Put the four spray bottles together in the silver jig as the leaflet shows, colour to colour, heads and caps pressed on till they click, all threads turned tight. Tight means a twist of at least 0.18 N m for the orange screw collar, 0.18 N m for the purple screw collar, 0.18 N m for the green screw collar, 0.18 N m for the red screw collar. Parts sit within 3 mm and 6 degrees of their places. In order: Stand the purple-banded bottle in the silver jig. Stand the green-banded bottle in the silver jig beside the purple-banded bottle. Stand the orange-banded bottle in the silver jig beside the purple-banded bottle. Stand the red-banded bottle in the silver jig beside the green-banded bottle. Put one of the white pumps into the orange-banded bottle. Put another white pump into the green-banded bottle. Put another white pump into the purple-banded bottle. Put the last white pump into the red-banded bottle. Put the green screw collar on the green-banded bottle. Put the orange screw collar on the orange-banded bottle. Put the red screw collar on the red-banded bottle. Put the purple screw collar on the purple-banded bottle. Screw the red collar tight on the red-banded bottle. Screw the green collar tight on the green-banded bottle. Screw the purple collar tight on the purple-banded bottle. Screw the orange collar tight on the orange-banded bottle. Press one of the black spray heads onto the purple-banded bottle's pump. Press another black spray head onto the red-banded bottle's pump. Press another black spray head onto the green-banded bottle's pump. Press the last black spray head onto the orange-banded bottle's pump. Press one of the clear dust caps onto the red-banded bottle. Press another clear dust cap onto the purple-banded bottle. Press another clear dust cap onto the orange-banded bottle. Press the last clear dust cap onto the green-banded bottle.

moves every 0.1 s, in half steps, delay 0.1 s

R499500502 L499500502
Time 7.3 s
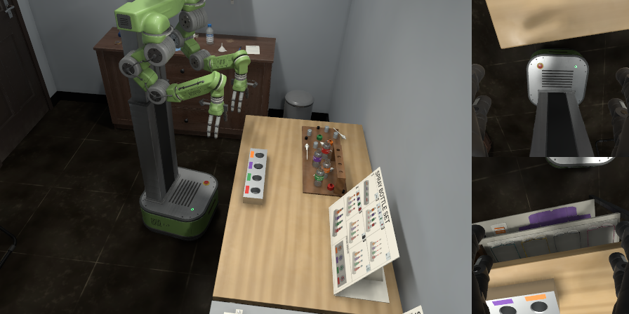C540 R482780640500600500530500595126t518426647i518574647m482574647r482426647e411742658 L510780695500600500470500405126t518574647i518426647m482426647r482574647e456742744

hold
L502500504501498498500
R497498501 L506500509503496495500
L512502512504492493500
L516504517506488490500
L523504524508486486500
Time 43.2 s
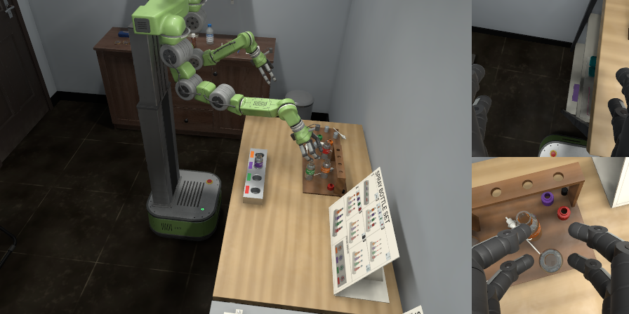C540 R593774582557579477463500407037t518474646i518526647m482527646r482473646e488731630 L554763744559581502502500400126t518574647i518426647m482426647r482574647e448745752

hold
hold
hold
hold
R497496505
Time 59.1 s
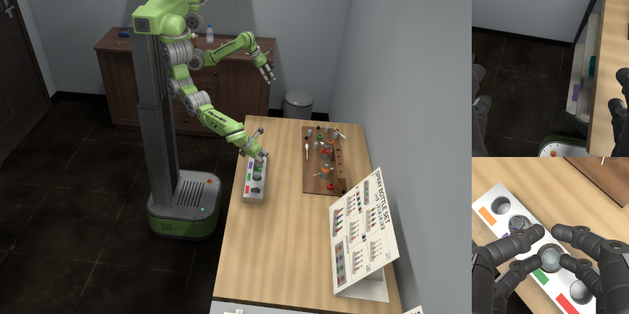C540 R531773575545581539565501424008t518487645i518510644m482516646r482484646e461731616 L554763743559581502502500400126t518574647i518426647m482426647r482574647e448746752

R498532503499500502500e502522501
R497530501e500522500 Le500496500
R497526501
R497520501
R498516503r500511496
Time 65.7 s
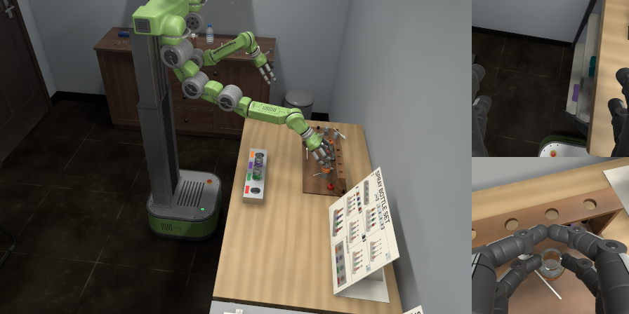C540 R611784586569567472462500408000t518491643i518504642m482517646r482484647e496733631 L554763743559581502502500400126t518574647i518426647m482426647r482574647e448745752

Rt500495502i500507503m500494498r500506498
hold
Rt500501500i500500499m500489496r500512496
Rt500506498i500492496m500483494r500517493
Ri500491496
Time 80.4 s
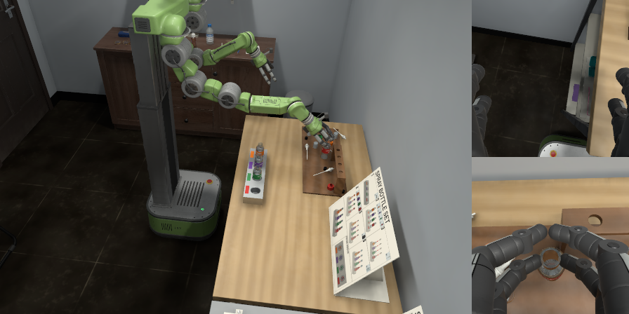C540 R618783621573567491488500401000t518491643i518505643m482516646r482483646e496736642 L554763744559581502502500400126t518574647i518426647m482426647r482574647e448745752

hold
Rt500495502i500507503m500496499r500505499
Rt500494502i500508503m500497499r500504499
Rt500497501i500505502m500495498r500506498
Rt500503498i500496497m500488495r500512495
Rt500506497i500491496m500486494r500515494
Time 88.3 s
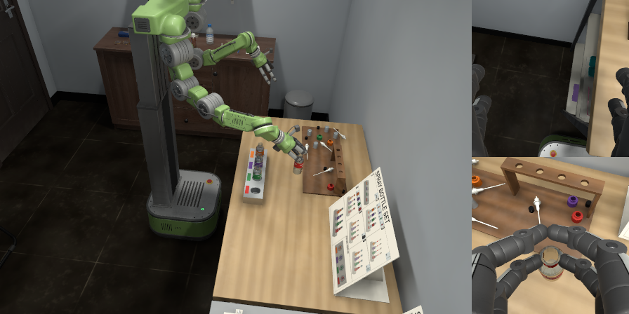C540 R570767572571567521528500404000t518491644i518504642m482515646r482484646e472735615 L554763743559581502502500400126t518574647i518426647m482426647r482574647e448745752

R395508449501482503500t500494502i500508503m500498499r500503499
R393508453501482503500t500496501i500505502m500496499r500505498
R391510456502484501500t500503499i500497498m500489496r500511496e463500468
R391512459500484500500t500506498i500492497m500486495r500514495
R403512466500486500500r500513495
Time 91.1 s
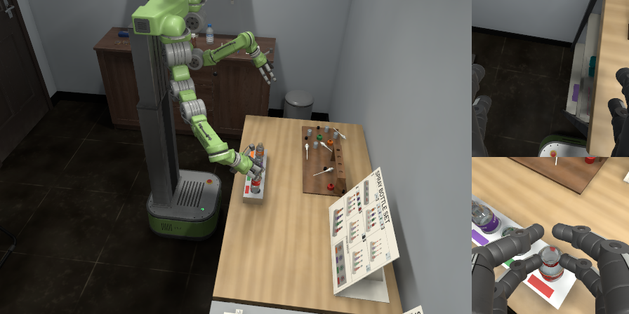C540 R527775554565567536548501412008t518486645i518510645m482516646r482484646e457734603 L554763743559581502502500400126t518574647i518426647m482426647r482574647e448745752

R496530502m500487495
R496524502t500505499i500494498m500492498r500508498
R498518503t500495503i500508504m500506504r500493504
R499510502t500488503i500516505m500514504r500486504
R499504502t500484503i500520504m500519503r500482503
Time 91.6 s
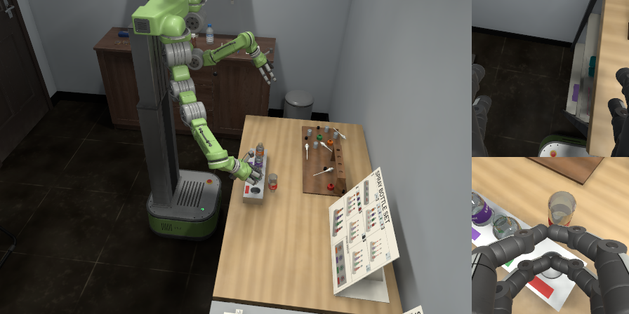C540 R527783554565567536548501412003t518489645i518508644m482509645r482491645e457736603 L554763743559581502502500400126t518574647i518426647m482426647r482574647e448745752

Rt500488501m500514501
Ri500508500
hold
hold
hold
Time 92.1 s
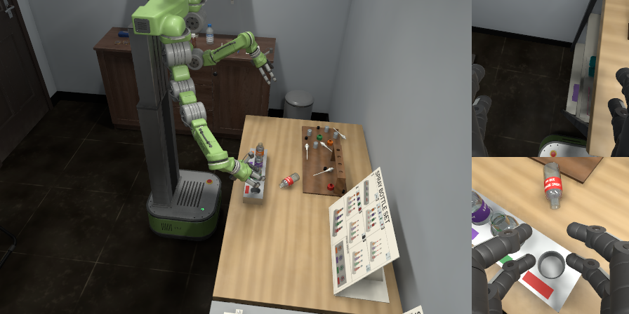C540 R527783554565567536548501412035t518474647i518525647m482525647r482475647e457737603 L554763743559581502502500400126t518574647i518426647m482426647r482574647e448745752

hold
hold
hold
R499480502498498499500
R502468504494492499500t500499500i500501500m500501500r500499500
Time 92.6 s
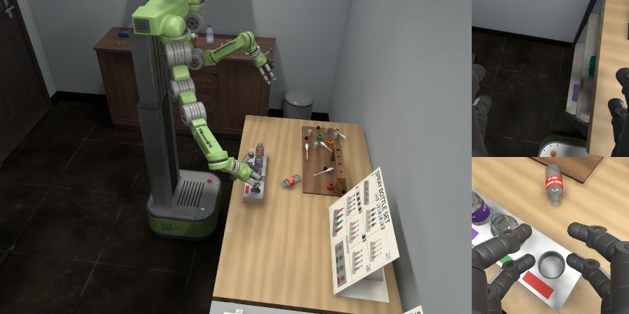C540 R527783554565567536548501412035t518474647i518525646m482525647r482475647e457737603 L554763743559581502502500400126t518574647i518426647m482426647r482574647e448745752

R509476508479474496500
R517492511464454494500m500501500
R523504512456442492500
R524508510454438490500
R523508512454436490500
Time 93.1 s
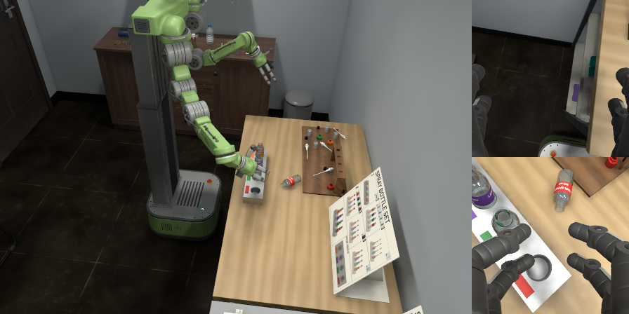C540 R531780556555575538575476439037t518473647i518526646m482526647r482474647e463734601 L554763743559581502502500400126t518574647i518426647m482426647r482574647e448745752

R523508512454436490500
R522510514456434492500
R522510514459432491500
R525510513459432491500
R525512513460432492500
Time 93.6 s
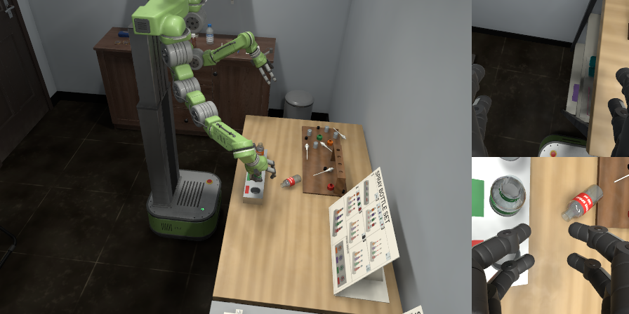C540 R537783558540585535590457501037t518473647i518526646m482526647r482474647e470735601 L554763743559581502502500400126t518574647i518426647m482426647r482574647e448745752

R522514514465430492500
R522514514466428493500
R522514514466428493500
R522514514468428494500
R522516514470426495500
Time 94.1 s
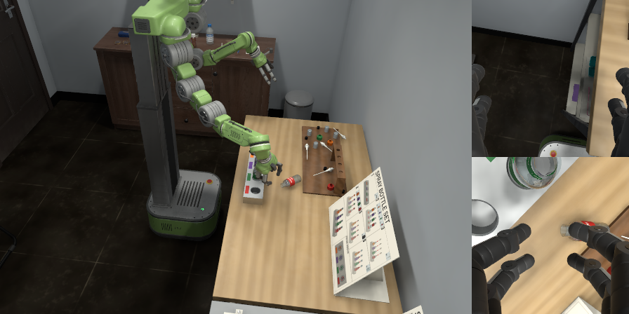C540 R544789561524594526557465574037t518473647i518526646m482526647r482474647e480736604 L554763743559581502502500400126t518574647i518426647m482426647r482574647e448745752

R523516512472426497500
R522516514473426498500
R522516514475426499500
R522518514476426501500
R520516513477430502500
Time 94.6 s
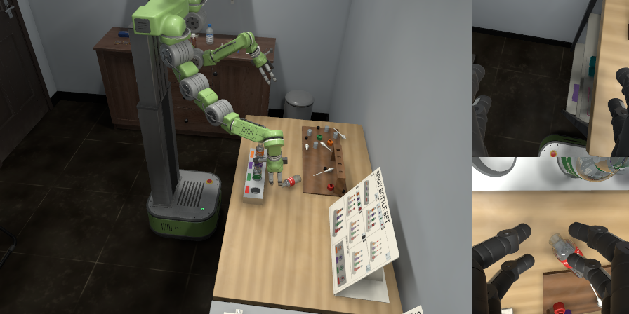C540 R549794563512598516499484599037t518473647i518526646m482526647r482474647e486736607 L554763743559581502502500400126t518574647i518426647m482426647r482574647e448745752

R516514512483442501500
R511510509486454500500
R507506507490470501500
R504502505494482499500
R501500503497492498500
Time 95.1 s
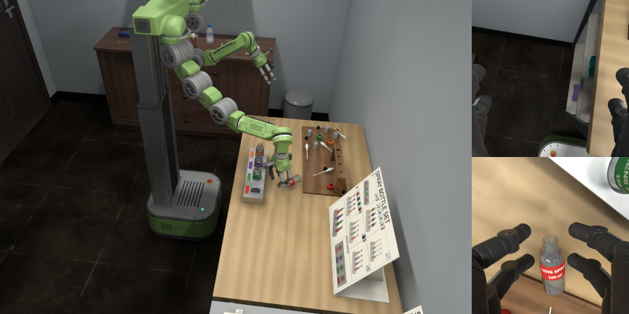C540 R554798565505600505451498587037t518473647i518526646m482526647r482474647e490737611 L554763743559581502502500400126t518574647i518426647m482426647r482574647e448745752

hold
hold
R496512502500500500500
R496524502500498500500
R497530501
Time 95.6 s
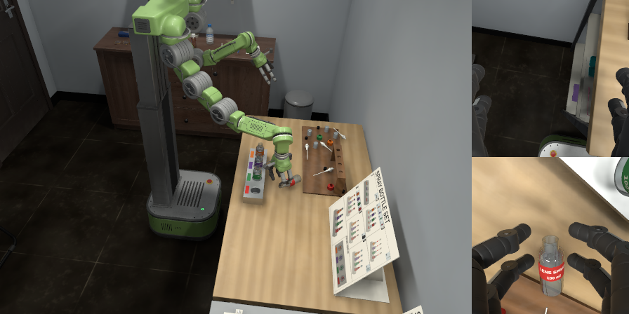C540 R554800565506600504448499586037t518473647i518526646m482526647r482474647e490738611 L554763743559581502502500400126t518574647i518426647m482426647r482574647e448745752

R497528501
R496524502
R499514502
R498508503
hold
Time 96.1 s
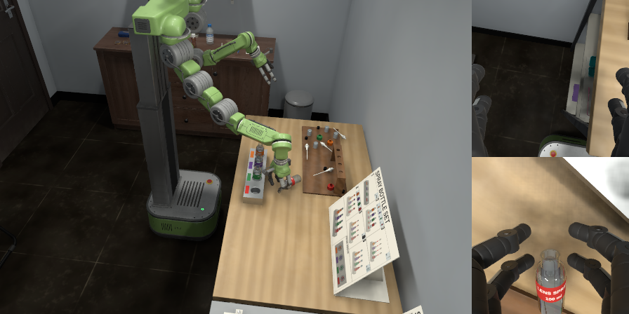C540 R554807565506600504448499585037t518473647i518526646m482526647r482474647e490738611 L554763743559581502502500400126t518574647i518426647m482426647r482574647e448745752

hold
R499496502t500503500i500497500m500497500r500503500
Rt500508500i500492500m500492500r500509500
Rt500512500i500488500m500488500r500513500
Rt500506500i500494500m500494500r500505500
Rt500504499i500493498m500493498r500507498
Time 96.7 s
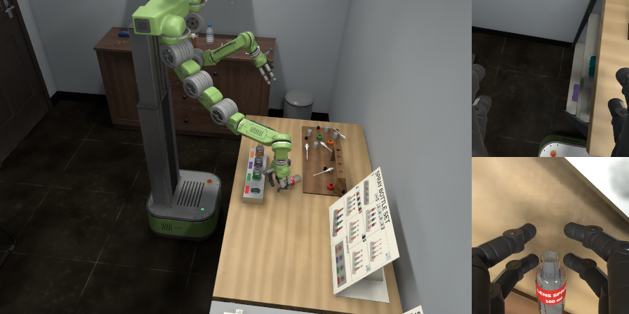C540 R554807565506600504448499585019t518483647i518518647m482518647r482482647e490738611 L554763743559581502502500400126t518574647i518426647m482426647r482574647e448745752

Rt500505497i500491496m500489495r500511495
Rt500508496i500487495m500485494r500515493
Ri500491496r500515494
Ri500495498
Rt500501500
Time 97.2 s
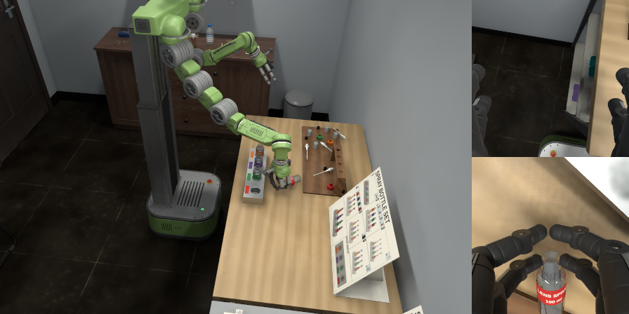C540 R554807565506600504448499585000t518491643i518505642m482517646r482484646e490738611 L554763743559581502502500400126t518574647i518426647m482426647r482574647e448745752

Ri500499500
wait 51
R497482501
R497466501500502500500
R494450501504510500500
R491440499512522500500
R484444495522542499500
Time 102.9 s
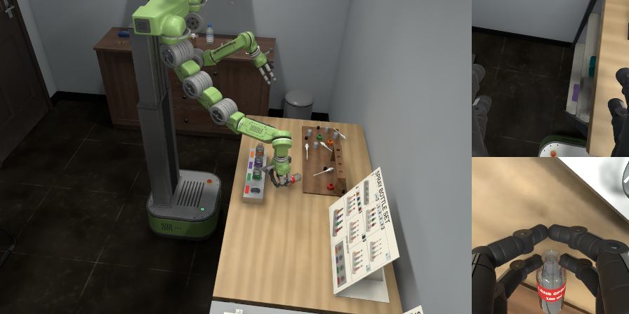C540 R553799565506600506453498588000t518491643i518505642m482517646r482484646e490736610 L554763743559581502502500400126t518574647i518426647m482426647r482574647e448745752

R477454491532560498500
R474460489536568499500e481476462
R474460489538570500500e475482464
R473462490539570501500
R473464490541568502500
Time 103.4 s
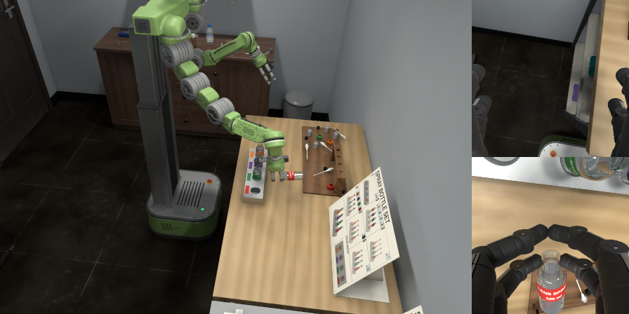C540 R548787562518594528507470595000t518491643i518505642m482517646r482484646e484731601 L554763743559581502502500400126t518574647i518426647m482426647r482574647e448745752

R472468492545568504500
R472470492545566507500
R473472490545564507500
R473474490547562508500
R470476491550560510500
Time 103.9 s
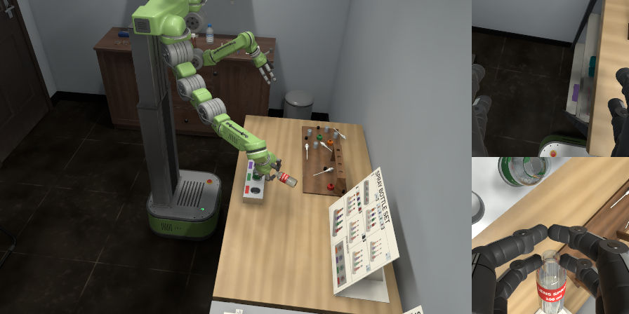C540 R542779560538580547559440554000t518491643i518505642m482516646r482484646e475727594 L554763743559581502502500400126t518574647i518426647m482426647r482574647e448745752

R472478492553558509500
R472482492555556510500
R472484492555554510500e465504488
R472484492557550510500e465516492
R471488494560548509500e464524494
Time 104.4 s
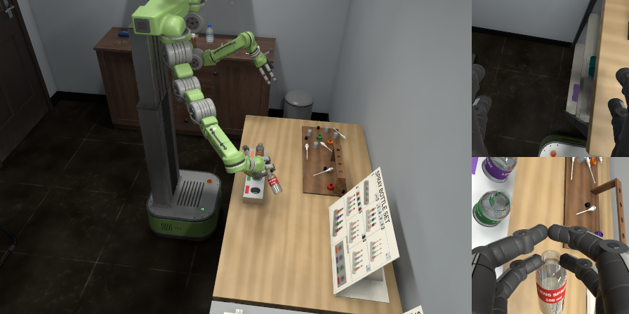C540 R536774557557560556576436490000t518491643i518505642m482516646r482484646e467726592 L554763743559581502502500400126t518574647i518426647m482426647r482574647e448745752

R471490494563546508500e464526497
R471492494565542509500e467526501
R471496494566538508500e469524500
R474498493564536507500e470530507
R477498495555530506500e474528512
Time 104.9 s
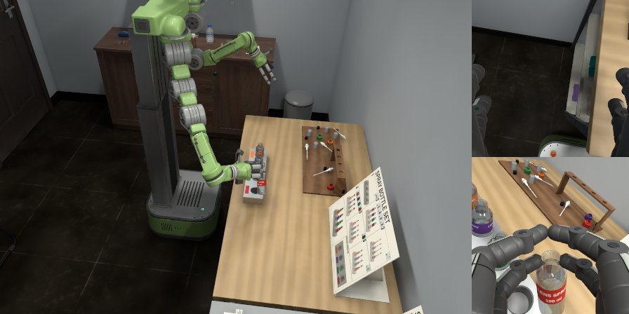C540 R528771554579529554561473425000t518491643i518505642m482516646r482484646e456734592 L554763743559581502502500400126t518574647i518426647m482426647r482574647e448745752

R482498498543522503500
R487496502529514502500
R492498502519510500500
hold
hold
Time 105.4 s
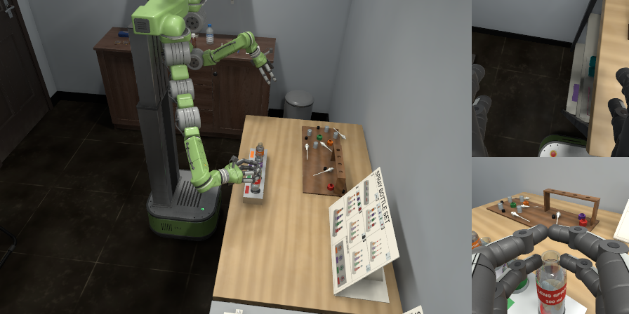C540 R525771553587515547548501412000t518491643i518505642m482517646r482484646e452737595 L554763743559581502502500400126t518574647i518426647m482426647r482574647e448745752

hold
hold
hold
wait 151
R494510501501500494500
R491522499505500489500e500508481 Le500498500
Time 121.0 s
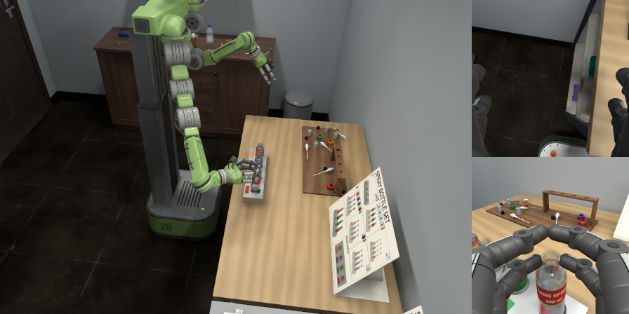C540 R525772553587513547548500412000t518491643i518505642m482517646r482484646e452737594 L554763743559581502502500400126t518574647i518426647m482426647r482574647e448745752

R493528500504500490500
R497530501
R499528502
R498524503
R498518503
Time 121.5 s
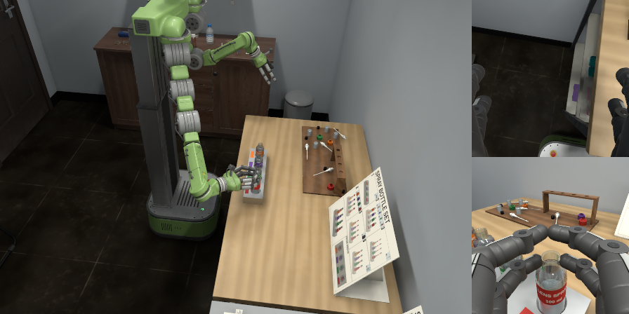C540 R524780553587508548548499412000t518491643i518505642m482517646r482484646e453738589 L554763743559581502502500400126t518574647i518426647m482426647r482574647e448745752

R498514503m500487495r500513495
R498506503t500497501i500504501m500492497r500508497
Rt500489502i500513503m500502499r500498499
Rt500485503i500519504m500508500r500492500
Rt500487503m500509501r500491501
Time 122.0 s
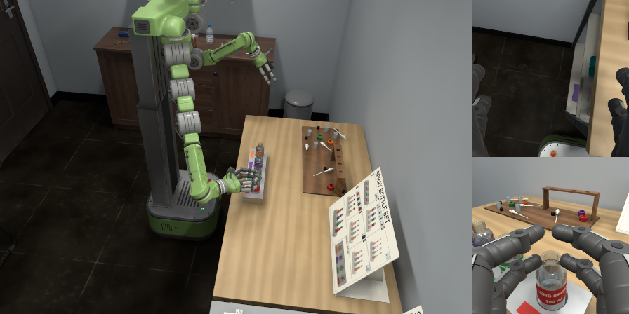C540 R524782553587509548548499412019t518481645i518516645m482519645r482481646e453738588 L554763743559581502502500400126t518574647i518426647m482426647r482574647e448745752

Rt500493501i500510502r500492501
Ri500504501r500496501
Rm500501500r500499500
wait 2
R499488502e497506508
R499476502e497510517
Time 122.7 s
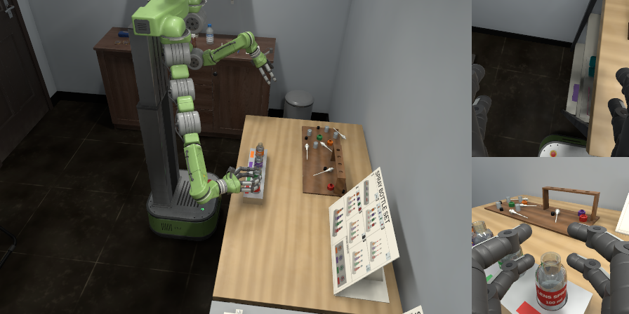C540 R524782553587509548548499412035t518474646i518525647m482526647r482474647e453739589 L554763743559581502502500400126t518574647i518426647m482426647r482574647e448745752

R498460503 Le503506499
R497442505
R498422503
R498412503e493504526 Le500502500
R498416503
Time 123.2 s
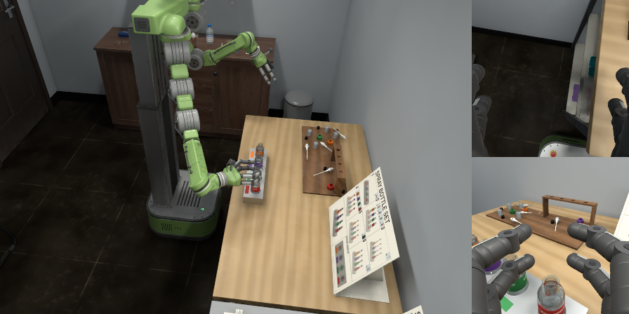C540 R525767553588510547548499412035t518474646i518525647m482526646r482474647e451739596 L554763743559581502502500400126t518574647i518426647m482426647r482574647e448745752

R499432502
R499452502
R499470502
R499484502
hold
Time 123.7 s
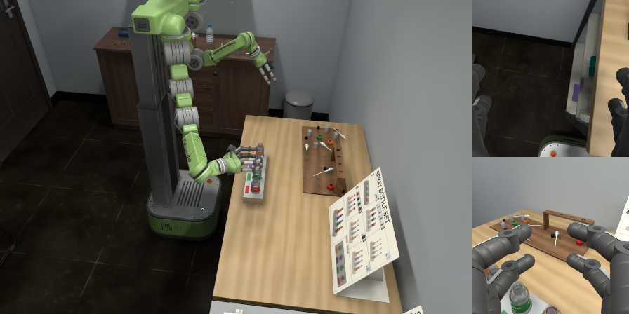C540 R525753553588509547548499412035t518474646i518525647m482526646r482474647e451738597 L554763743559581502502500400126t518574647i518426647m482426647r482574647e448745752

R498498503
hold
hold
B500499504
B499497510
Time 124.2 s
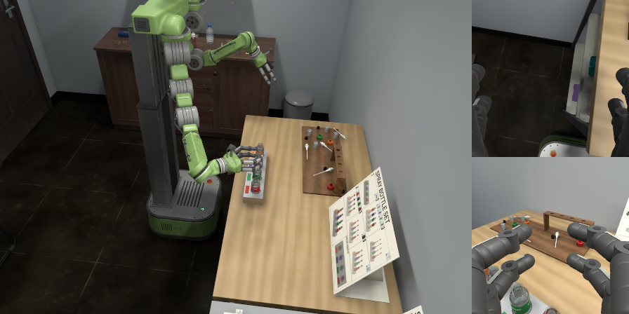C540 R525753553587509548548499412035t518474646i518525647m482526646r482474647e451738597 L554763743559581502502500400126t518574647i518426647m482426647r482574647e448745752

B498494517
B497492524
B497490531
B496488538
B496486544
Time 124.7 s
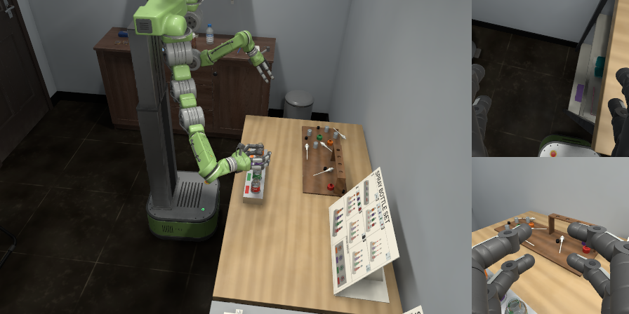C540 R534753557584509554554499416035t518474646i518525647m482526646r482474647e457738596 L549763750558581506510500400126t518574647i518426647m482426647r482574647e443745750

B495484550
B495482556
B494480561
B494479565
B494478570
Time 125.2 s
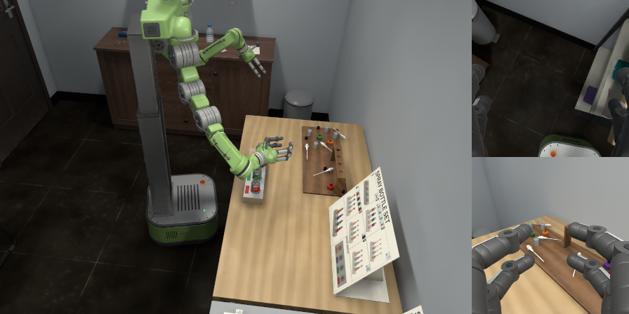C540 R560753576570509571572499430035t518474646i518525647m482526646r482474647e479738597 L533763766556581519532500405126t518574647i518426647m482426647r482574647e427745743

B493477574
B493475576
B493474579
B493474582
B493474583
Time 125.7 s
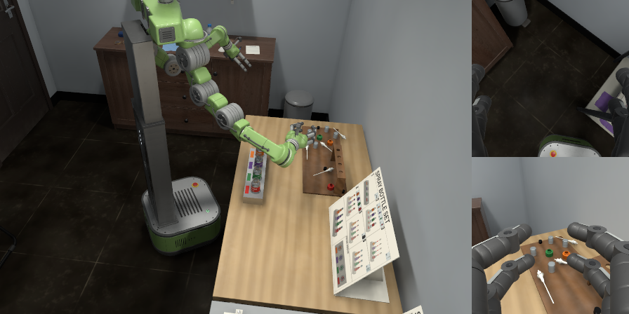C540 R587753607546509588589499454035t518474646i518525647m482526646r482474647e504738605 L506763782548581534557500418126t518574647i518426647m482426647r482574647e412745729

B493473583
B493473583
B493473583
B493474582
B493474580
